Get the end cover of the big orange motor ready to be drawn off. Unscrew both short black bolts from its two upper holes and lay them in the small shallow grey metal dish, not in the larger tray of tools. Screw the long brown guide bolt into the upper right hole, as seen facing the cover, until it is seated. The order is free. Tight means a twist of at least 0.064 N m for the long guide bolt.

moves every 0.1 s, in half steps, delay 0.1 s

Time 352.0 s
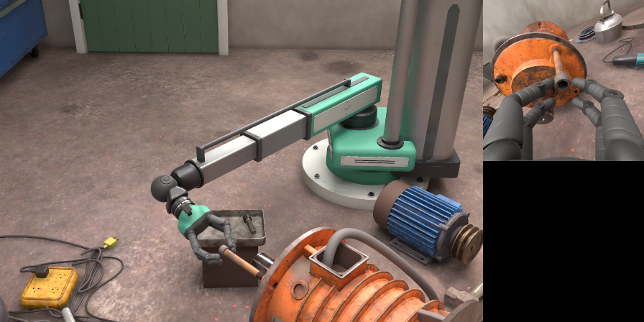C531 R483732526565531430425542449025t518480646i518521646m482521647r482479646e461713586

R500500500t500499500i500496500m500495500r500505500
Ri500496500m500495500r500505500
Rm500495500r500505500
Ri500501500m500495500r500505500
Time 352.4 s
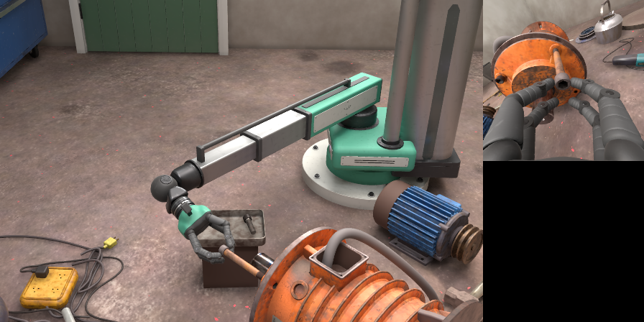C531 R483732526565531430425542449022t518479646i518517646m482515647r482485647e461713586

Rt500504499i500494498m500494498r500505498
Rt500513495i500481492m500482491r500517491
Rt500522491i500469484m500472483r500527484
R502500500504502496500t500523489i500467481m500473482r500527483
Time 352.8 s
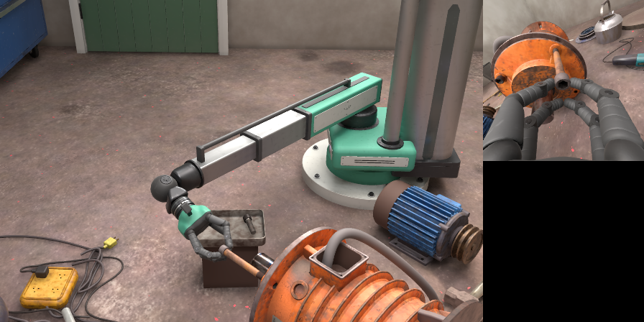C531 R483732526565531430425542449017t518482645i518515646m482506643r482494643e461713586

R506496503525512471500i500466481m500475485r500525485
R509492505546522447500
R510490503555526435500t501521491
R508490501559528431500i500465480
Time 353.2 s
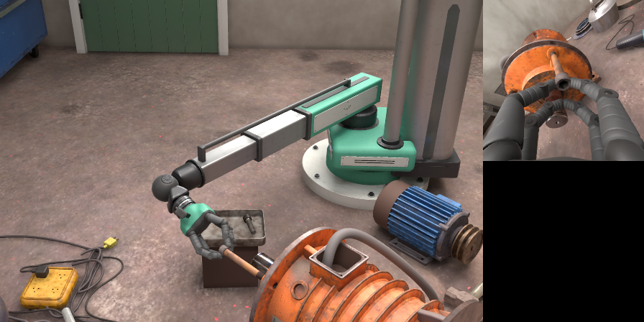C531 R485731526566529430436571469016t517484644i518516646m482505643r482495643e462713586

R506488499559528431500
R506488497559526431500
R504488496559524431500
R501490494559524431500
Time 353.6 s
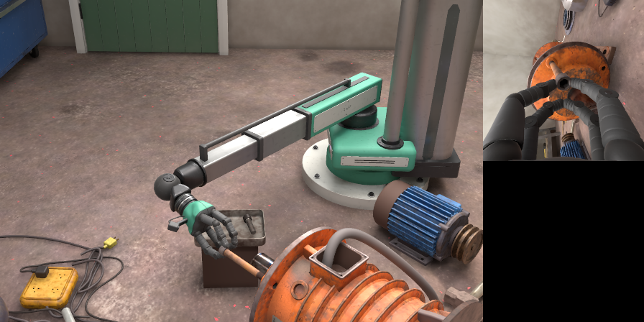C531 R486728527567524429481597516016t517484644i518516647m482505643r482495643e463713587

R497490492559522431500
R497490490561520431500t501519492i499464479
R495492489561520431500
R495494489557518435500t501515494i499472486m500481489r500519490
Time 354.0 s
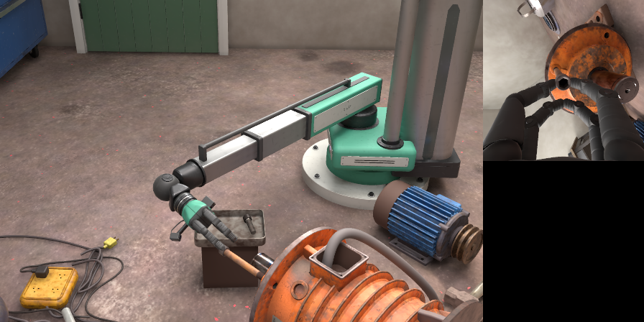C531 R486725525567520428535576554015t517484645i518515646m482505643r482495643e463713587

R495498492536510460500t500506498i500490497m500493497r500507497
Rt500500499i500502500m500501500r500499500
R500502496504500498500t500499499i500503500m500502500r500498500
Rt500498500i500504500m500503500r500497500
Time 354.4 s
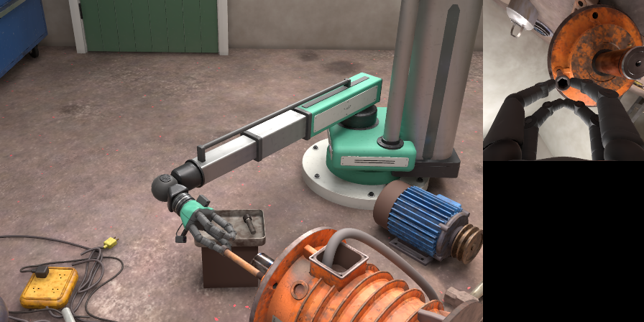C531 R485724525567518428555552565019t517482645i518517647m482506644r482493643e462713586

Rt500497500i500504500m500503500r500497500
hold
hold
R500500500495498507500t501499500i500502500m500508501r500493501
R502504504470492536500t501500501m500510502r500491502
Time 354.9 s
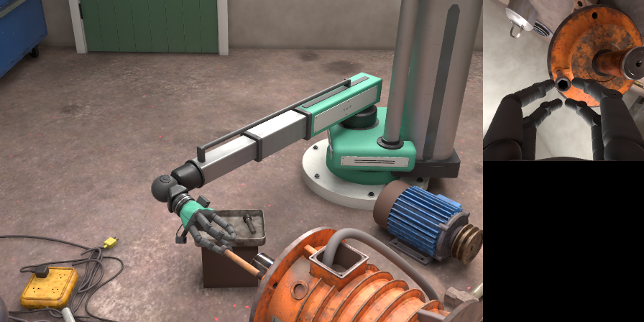C531 R485724524567518428555552565026t517479645i518521647m482509644r482490643e462713586

R507510509443484565500m500510502r500490502
R507512509434478578500t501500501m500507502r500493502
R503514508433476582500t500499501
R500514504433474584500
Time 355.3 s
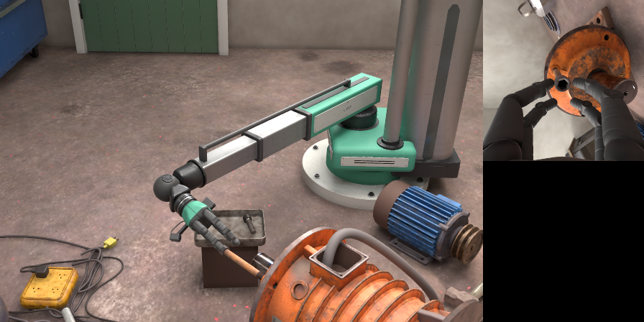C531 R486726526567521429520587544028t518479646i518522647m482519646r482481645e463713587

R498518502433474584500
R494516501433472582500m500501500r500499500
R492514499432470580500
R489512495432468580500
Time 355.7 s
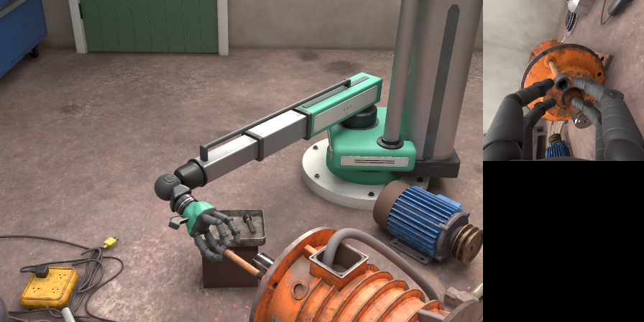C531 R486730526566527430456589494029t518478647i518522647m482521646r482479646e463713587

R487510493430466580500
R487508491430466578500
R487506491430466576500
R487502489428466576500
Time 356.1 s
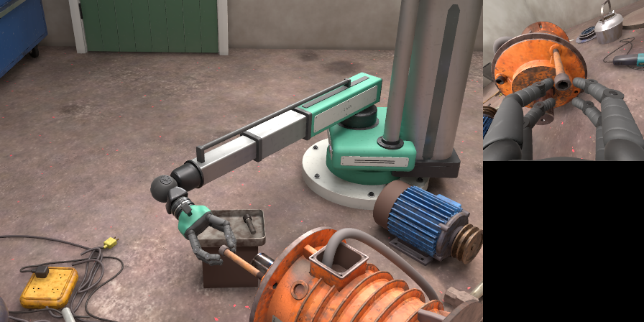C531 R483732525565531431424533444029t518478647i518522647m482522646r482478646e461713585

R487498487428466574500
R489496487426466573500
R492492487426466573500
R495490489424468573500
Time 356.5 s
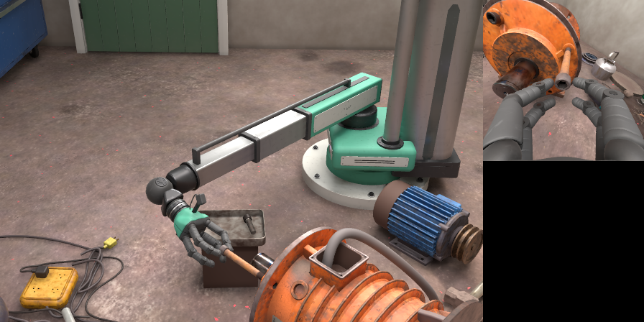C531 R480732522565531430445456429029t518478647i518522647m482522646r482478646e458713583

R495488491424468573500
R497488492423470571500
R499484494421472571500
R504484498419472571500
